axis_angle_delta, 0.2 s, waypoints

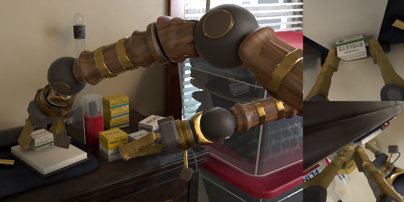R 585 317 24, 52 79 -31, -47 57 67, 0. L 708 467 52, 62 13 -77, -20 98 0, 58. Camera -32 659 368, 79 -53 -31, -55 -83 0

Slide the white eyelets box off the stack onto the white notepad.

right position: -0.1 0.1 0.0; rotation: 0.48 -0.43 0.77 0.1; gripper: 0.1
left position: 0.0 0.0 -0.1; rotation: -0.85 -0.51 0.13 0.1; gripper: 6.1
